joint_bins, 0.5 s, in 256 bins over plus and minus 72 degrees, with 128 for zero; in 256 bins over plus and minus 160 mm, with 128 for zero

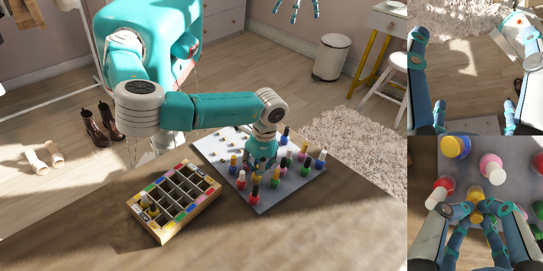R joints 81 75 -82 99 96 -78 21, 480 -363 72, 0 0 -100, 94 33 0, 10, tips 0 -10 123, 12 0 123, 0 14 124, -12 0 123. L joints 114 57 -82 87 -63 98 -35, 476 194 302, 0 0 -100, 0 -100 0, 126, tips 0 73 123, 73 0 123, 0 -73 123, -73 0 123. Torso joints 374. Base. Camera 518 -907 692, -25 69 -68, 94 33 -1

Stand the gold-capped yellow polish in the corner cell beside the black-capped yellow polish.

139 135 130 130 137 117 125 0 128 129 127 126 128 126 128 126 126 129 128 126 128 128 128 128 128 128 128 255 128 128 128 128 128 128 128 128 128 128 128 128 128 128 128 128
